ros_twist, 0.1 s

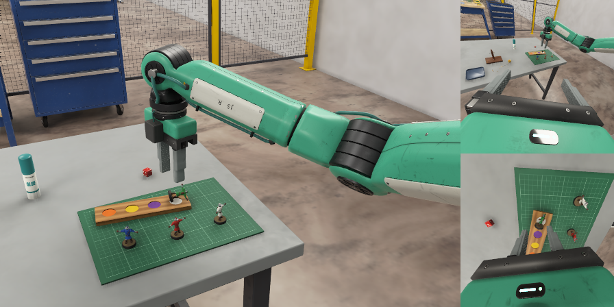R 631 -607 898, 1 1 -100, -85 53 0, 40. L 552 67 1108, 20 -93 -29, -98 -21 -3, 110. Camera 309 46 1309, 26 -85 -46, -95 -30 1

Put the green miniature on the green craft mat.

right_twist: {linear: {x: -0.004, y: -0.002, z: -0.025}, angular: {x: 0.23, y: 0.18, z: -0.66}}
right_gripper: {position: 0.040}
left_twist: {linear: {x: 0.000, y: 0.000, z: 0.000}, angular: {x: 0.00, y: 0.00, z: 0.00}}
left_gripper: {position: 0.110}
